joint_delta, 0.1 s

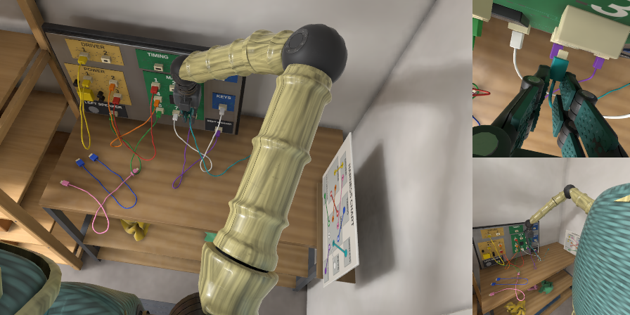R joints 121 32 29 97 -67 -46 62, 794 -287 974, 7 -3 -100, -33 -94 0, 15. Torso joints 760. Camera 33 -214 1954, 49 -17 -85, -21 -98 8

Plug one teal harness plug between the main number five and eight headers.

R496499501493502499496486
